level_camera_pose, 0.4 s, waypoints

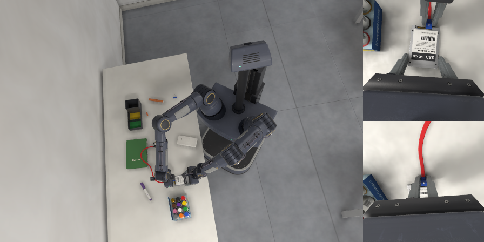R -306 1858 292, 10 99 1, -17 0 98, 14. L -206 1856 300, -52 85 -9, -15 0 99, 69. Base. Camera 2604, -12 93 36, 99 13 0
R424964323510599501483500598014 L448964325448585491485500599069 B500500500

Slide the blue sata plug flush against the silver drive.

R424964323511599501483500598029 L448964325448585491484501599057
